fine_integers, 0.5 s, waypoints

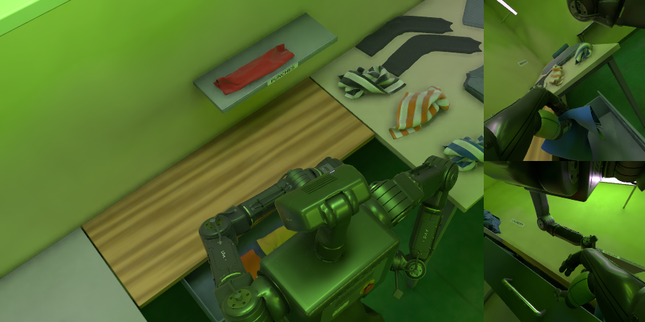R 125 -189 796, 73 51 -46, 38 25 89, 33, tips 15 23 125, 24 71 126, 6 71 125, -10 40 66, -22 39 60. L 290 -340 844, 0 -34 -94, 1 94 -34, 0, tips 17 -40 123, 23 -56 125, 6 -55 124, -10 -43 56, -22 -42 51. Base. Camera -325 439 2433, 46 -31 -83, -62 -79 -5
12451,-18853,79620,10913,20728,12730,3289,1520,2280,12467,2372,7064,12556,625,7073,12514,-985,4026,6595,-2162,3911,5967,28976,-33977,84426,92,30945,-5411,19,1654,-4048,12315,2328,-5639,12542,581,-5495,12441,-986,-4258,5631,-2198,-4169,5084,0,0,0

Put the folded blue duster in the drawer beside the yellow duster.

12453,-18847,79613,10913,20728,12731,3318,1524,2289,12467,2358,7104,12552,624,7086,12518,-989,4031,6550,-2162,3925,5972,28804,-35868,80113,79,30900,-5467,0,1756,-5632,11610,2169,-4684,12213,539,-4706,12041,-987,-4210,5679,-2128,-4093,5152,2,0,-1
